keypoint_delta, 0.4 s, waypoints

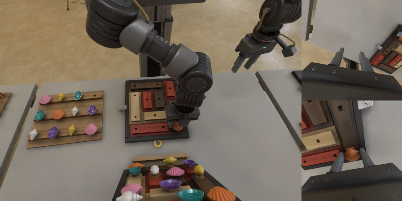R 112 568 256, 0 100 -1, 100 0 8, 49. L 345 413 419, 0 100 0, -95 0 -32, 47. Camera 1393, 1 84 54, 100 -1 0

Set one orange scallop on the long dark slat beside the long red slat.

R500504499485501502515501504 L500500500
